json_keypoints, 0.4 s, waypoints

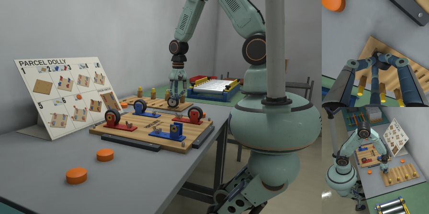R 358 -96 868, 0 0 -100, 100 0 0, 13, tips 0 -7 145, 16 8 146, -17 9 146. Base. Camera -85 1037 1114, 41 -88 -24, -90 -43 2
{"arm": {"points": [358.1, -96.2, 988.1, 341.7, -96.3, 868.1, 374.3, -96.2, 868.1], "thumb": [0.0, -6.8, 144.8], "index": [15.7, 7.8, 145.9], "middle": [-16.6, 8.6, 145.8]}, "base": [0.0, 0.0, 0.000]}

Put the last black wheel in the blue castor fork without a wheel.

{"arm": {"points": [351.4, -85.2, 1009.2, 341.9, -85.5, 889.2, 361.9, -85.7, 889.3], "thumb": [0.0, -0.8, 141.3], "index": [1.8, 1.5, 138.6], "middle": [-2.7, 2.2, 138.6]}, "base": [0.1, -0.3, 0.000]}
